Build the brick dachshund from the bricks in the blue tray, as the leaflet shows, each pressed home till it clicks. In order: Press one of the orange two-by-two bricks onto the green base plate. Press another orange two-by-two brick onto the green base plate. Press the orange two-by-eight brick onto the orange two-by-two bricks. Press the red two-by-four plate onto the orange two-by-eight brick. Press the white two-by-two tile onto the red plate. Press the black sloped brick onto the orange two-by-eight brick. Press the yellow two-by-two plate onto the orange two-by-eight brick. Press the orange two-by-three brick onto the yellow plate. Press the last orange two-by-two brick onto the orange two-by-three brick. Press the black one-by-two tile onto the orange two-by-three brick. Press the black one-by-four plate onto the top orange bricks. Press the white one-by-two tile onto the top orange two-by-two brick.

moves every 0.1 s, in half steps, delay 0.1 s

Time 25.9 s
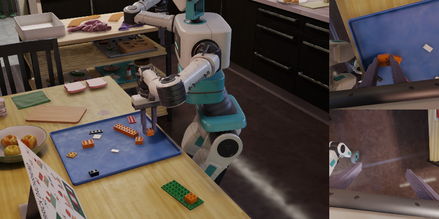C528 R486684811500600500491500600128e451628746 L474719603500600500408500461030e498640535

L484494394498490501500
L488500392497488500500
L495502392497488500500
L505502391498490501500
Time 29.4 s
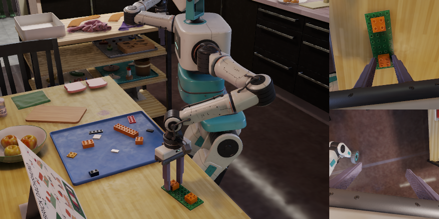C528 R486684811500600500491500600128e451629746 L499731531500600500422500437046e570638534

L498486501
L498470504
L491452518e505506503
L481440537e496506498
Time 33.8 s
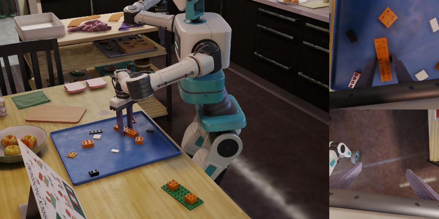C528 R486684811500600500491500600128e451628746 L447732630500600500437500423046e470646561

L500500500500500500462
hold
L500498500
L500488500
L502472499
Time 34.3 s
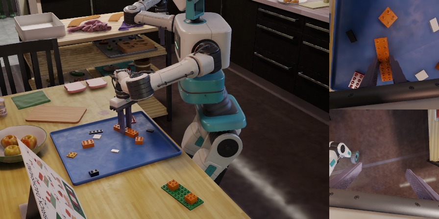C528 R486684811500600500491500600128e451628746 L447732630500600500437500423030e470646561

L505450491e507470484
L510434478e514458476
L527442451500502500500
L541462424
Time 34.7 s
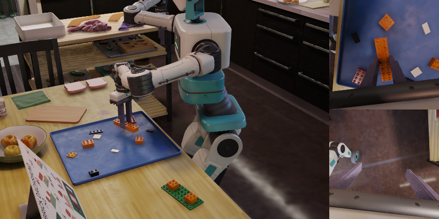C528 R486684811500600500491500600128e451628746 L448722628499600500437499423030e472640558

L548480411500504497500
L549492409500506497500
L549496409499506498500
L551498408499506498500
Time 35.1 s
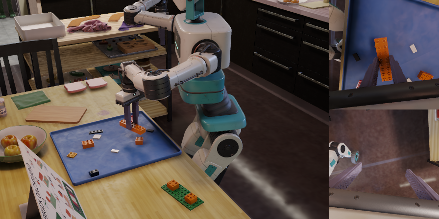C528 R486684811500600500491500600128e451628746 L458716610500600501434500425030e488637541

L549498406499506498500
L549498406
L549496406497504500500
L551496408497506500500
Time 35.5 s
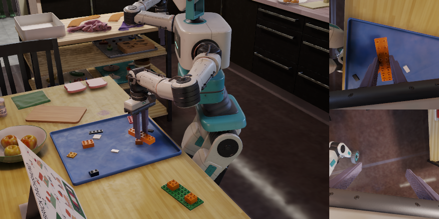C528 R486684811500600500491500600128e451628746 L469716589500600501431500427030e513638529

L549498409499506498500
L548498408499506498500
L549496406500506500500e621506511
L549496406500504500500e613510520
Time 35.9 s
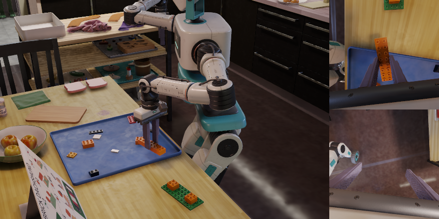C528 R486684811500600500491500600128e451629746 L481715567500600500428500431030e547638527

L549498406499504498500e599512524
L548498408497506500500
L548498408497506500500
L549498406499506498500
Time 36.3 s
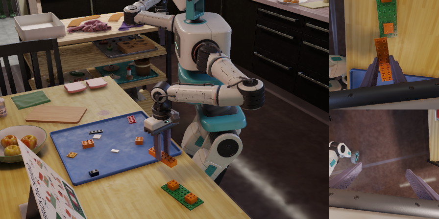C528 R486684811500600500491500600128e451628746 L491714549500600501426500433030e564640531

L549502409499506498500e554506528
L546510412
L539528425498504501500
L531544443
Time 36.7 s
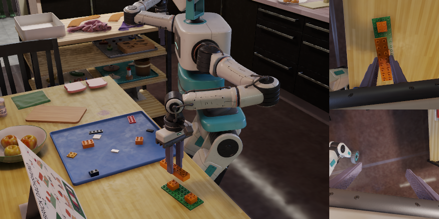C528 R487684811500600500491500600128e451628746 L501715529500600501423500436030e576641537

L517542470
L505530491
L500516500
hold
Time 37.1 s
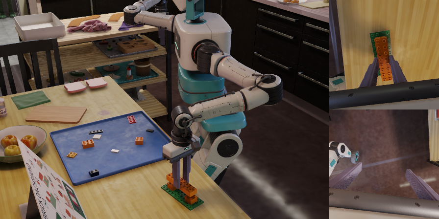C528 R486684811500600500491500600128e451628746 L506723521500600500422500437030e577640538

hold
hold
L503502500
L504506502
L504510502
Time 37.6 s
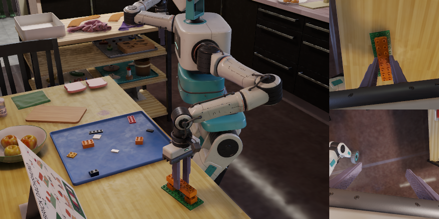C528 R486684811500600500491500600128e451628746 L506724521500600500422500437030e578640538

L501512502
L500514500e496506498
L500516500e496506498
L500522500e496506498
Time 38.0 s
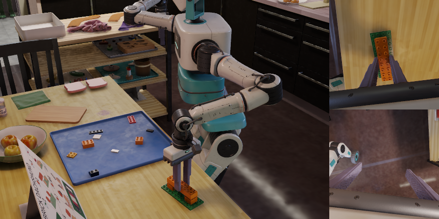C528 R487684811500600500491500600128e451629746 L506726522500600500422500437030e577640538

L500528500
L500528500
hold
hold
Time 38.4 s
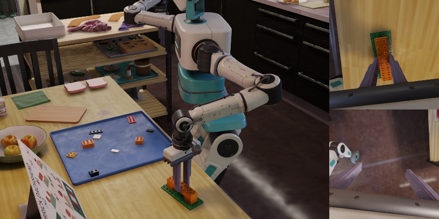C528 R487684811500600500491500600128e451629746 L506727522500600499422499437030e577640538

L502512499
L502502499502500499516
L500500500
L501500502
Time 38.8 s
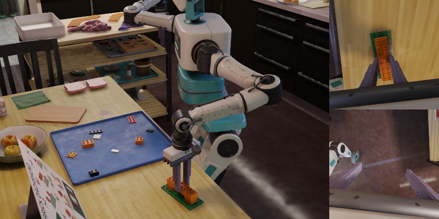C528 R486684811500600500491500600128e451629746 L506727521500600500422500437030e577640538

hold
L500498500
L500486500
L497472503
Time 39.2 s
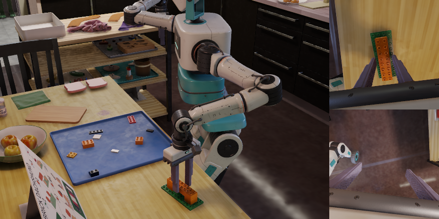C528 R486684811500600500491500600128e451628746 L506726522500600500422500437046e577640538

L489452517
L478440536e495500497
L465452564500504500500e484508490
L451474585500506500500
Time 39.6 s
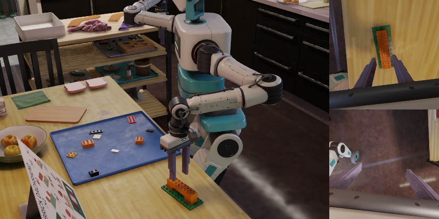C528 R487684811500600500491500600128e451629746 L503716527500600500422500437046e577640538

L445492596500508500500
L447500599502510499500
L450502599502510499500
L450502599501510502500
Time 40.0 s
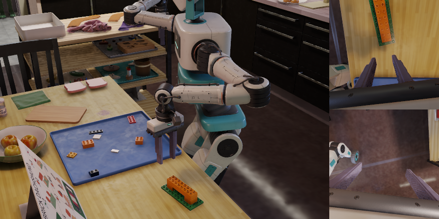C528 R486684811500600500491500600128e451628746 L491714548500600499418500443046e566639532

L450502599501510502500
L451502601503510500500
L454502601503510500500
L455502603501510502500
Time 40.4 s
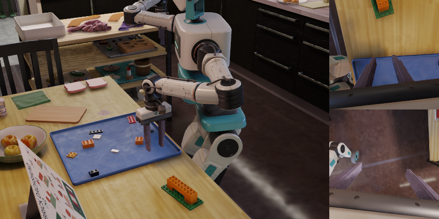C528 R486684811500600500491500600128e451628746 L479714573500600500413500450046e537638526

Re501500502 L457502604500510500500e365494514
L458502603502510499500e363490526
L458502603501510502500e370494538
L461502606501510502500e375496550
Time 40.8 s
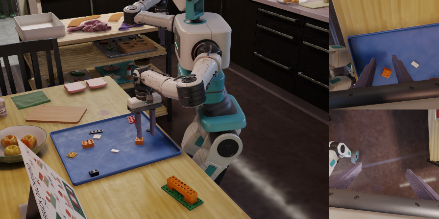C528 R486684811500600500491500600128e451628746 L471714593501600499410500456046e514637529

L462502605503510500500e384498564
L464502606503510500500e393500571
L465502605501510502500e402502579
L466502606501510502500
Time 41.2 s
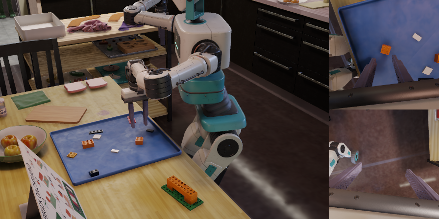C528 R486684811500600500491500600128e451628746 L463715616500600500407500463046e487636542

L469502607500510500500
L469502607500510500500
L471504608503510500500
L474510606503510500500e455506593
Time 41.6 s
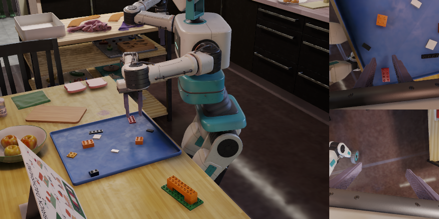C528 R486684811500600500491500600128e451628746 L456716639501600499405500469046e468638564

L477524595
L482538578501504502500
L489540546
L494532518
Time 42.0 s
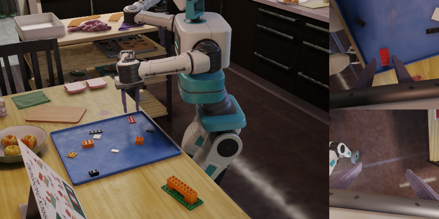C528 R486684811500600500491500600128e451628746 L451721658501600499404501474046e460641584

L500518503
hold
hold
L499500498
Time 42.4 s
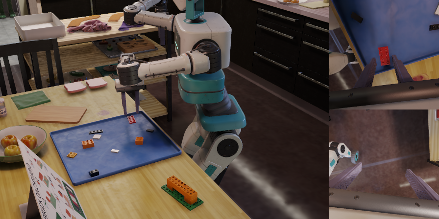C528 R486684811500600500491500600128e451628746 L451725659500600500403500474046e460644586

L499502498
L499508498
L499518498
L500530500
L500536500
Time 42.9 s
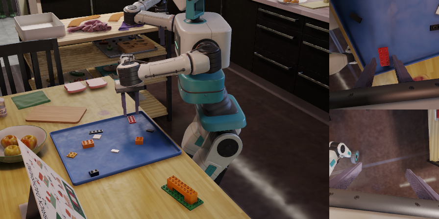C528 R486684811500600500491500600128e451628746 L451727659500600500404500474046e460645586

L500530500
L500520500
L500510500
hold
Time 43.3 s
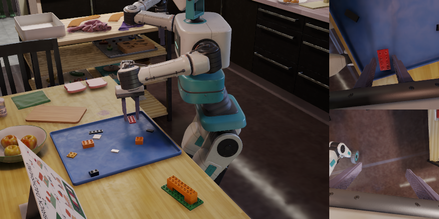C528 R486684811500600500491500600128e451628746 L451733659500600500404500474046e460649587

L500500500
L500500500500500500460
L500500500500500500460
L500500500500500500460
L500500500500500500460
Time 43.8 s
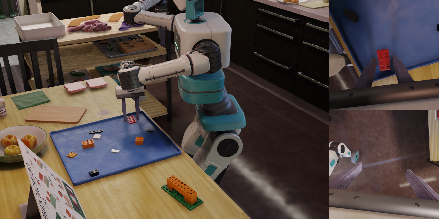C528 R486684811500600500491500600128e451628746 L451733659500600500403500474045e460649587

L500500500500500500490
L500500500500500500490
L500498500500500500490
L500488500
L500474497
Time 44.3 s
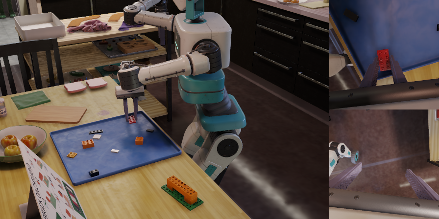C528 R486684811500600500491500600128e451628746 L451732659500600500403500474030e460648586

L503456482e500468479
L509442461
L516450435500498500500
L523466413500494500500
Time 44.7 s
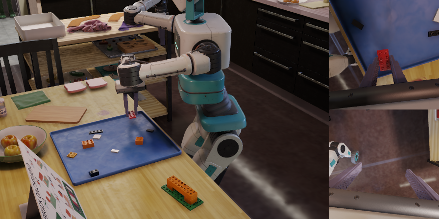C528 R486684811500600500491500600128e451628746 L453722651500600500404500473030e462641577

L527482402499492498500
L529490400499492498500
L530494399499492498500e559488409
L531492401499490498500e567486412
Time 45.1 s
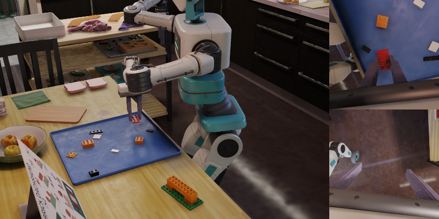C528 R486684811500600500491500600128e451628746 L459719629499600501405500467030e474639556

L531492401499490498500e575490419
L531494401499490498500e587494420
L534494401499490498500e596496425
L537492401497490500500e607492434
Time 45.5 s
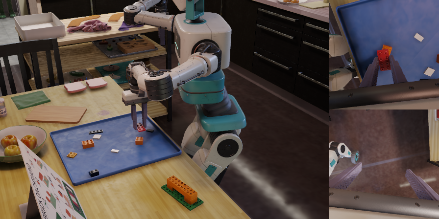C528 R486684811500600500491500600128e451628746 L465717610500600501408500461030e488637542

L537492401497492500500
L536492402499492498500
L537494404499490498500
L538492403500490500500
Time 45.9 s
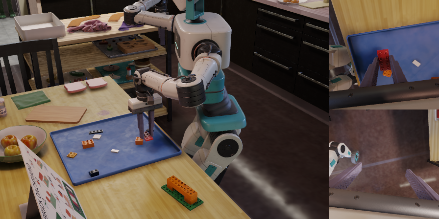C528 R486684811500600500491500600128e451628746 L475715586500600501411500454030e521637527

L538492403497490500500
L541492403497490500500
L543492404499490498500
L543492404499490498500e608514519
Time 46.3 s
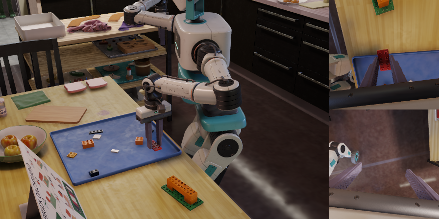C528 R486684811500600500491500600128e451628746 L483714567500600500414500448030e542638526

L543494404499490498500
L544494406500490500500
L547492406498490501500
L547492406497492500500e564508530
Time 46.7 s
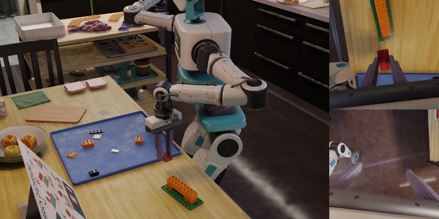C528 R486684811500600500491500600128e451628746 L492712547500600501419500442030e564641531

L548498408499492498500e552508527
L545508410499494498500e539502522
L538526424497496500500e527502517
L531540443
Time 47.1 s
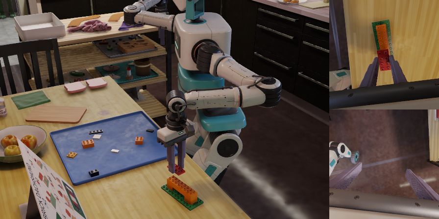C528 R487684811500600500491500600128e451628746 L503713527500600501422500438030e576642537

L517540470
L505532491
L500516500
L500504500500498500500
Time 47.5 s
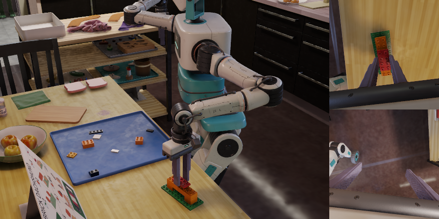C528 R486684811500600500491500600128e451628746 L506721521500600500422500438030e578642539

L500500500
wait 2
L501502502
L503506500
L503510500
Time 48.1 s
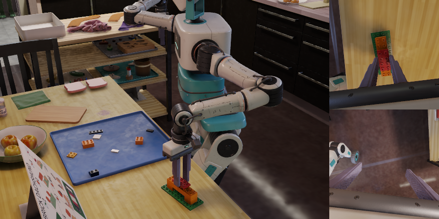C528 R486684811500600500491500600128e451628746 L506721521500600500422500437030e578642539

L502512499
L500514500
L500516500
L500524500
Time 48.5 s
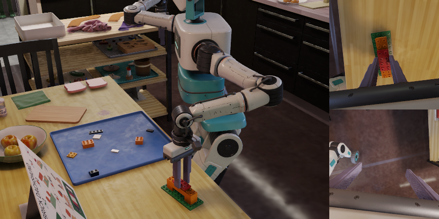C528 R487684811500600500491500600128e451628746 L506723521500600500422500437030e578641539

L500530500
hold
hold
L503512500
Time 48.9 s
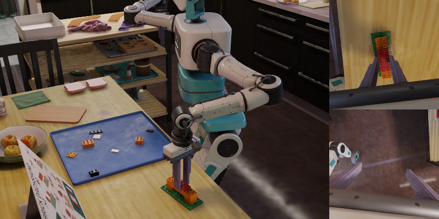C528 R487684811500600500491500600128e451628746 L506723521500600499422499437030e578641538

L503502500502500499515e501506502
L503500500
hold
hold
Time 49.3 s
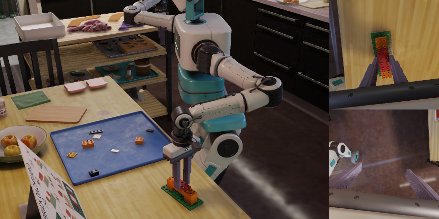C528 R486684811500600500491500600128e451629746 L506723521500600500422500437043e578642539

L498498501
L498488501
L497472503
L486456517500502500500
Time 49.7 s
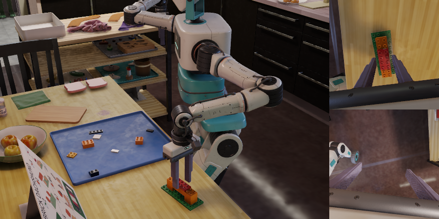C528 R486684811500600500491500600128e451628746 L506722521500600500422500437045e578642539

L466448537500504500500
L447462558500508500500e459502477
L434482574500514500500e443504469
L428496579500518500500
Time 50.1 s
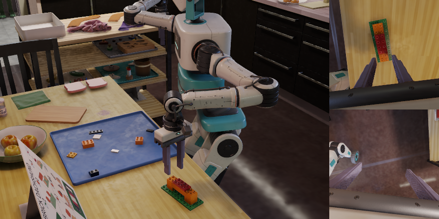C528 R487684811500600500491500600128e451628746 L497713531500600500420500441045e574641536

L426502580502520499500
L427504582503522500500
L427504582501522502500
L427504582501522502500
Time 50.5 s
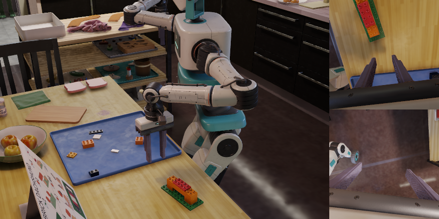C528 R486684811500600500491500600128e451628746 L481713548500600500411500454045e556639528

L428504579501522502500
L426502580501522502500
L426502580500522500500
L426504580500522500500
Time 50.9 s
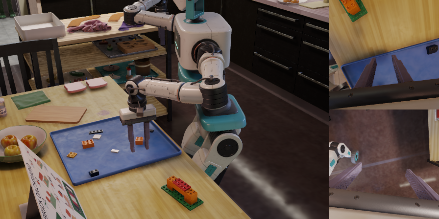C528 R486684811500600500491500600128e451628746 L465713566500600500405500470045e531637526

L426504580501522502500
L426502580501522502500e395492536
L428502579501522502500e398492544
L428502579501522502500e406496550
